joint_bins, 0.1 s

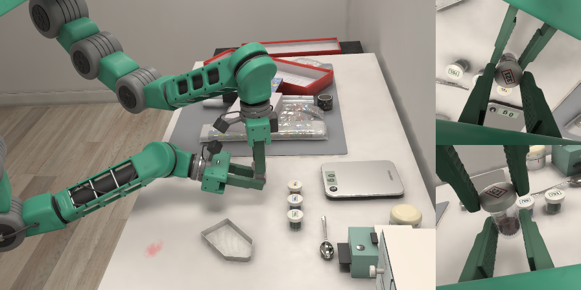R joints -24 -8 -6 119 128 44 29, 548 -92 806, 97 0 -26, 0 -100 0, 30. L joints -31 50 3 63 115 153 156, 540 -92 846, 0 0 -100, -16 99 0, 34. Torso joints 316. Camera 623 -1021 1474, -16 84 -52, 99 12 -10

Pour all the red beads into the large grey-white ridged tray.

128 128 128 128 128 128 128 1 128 128 128 128 128 128 128 0 128
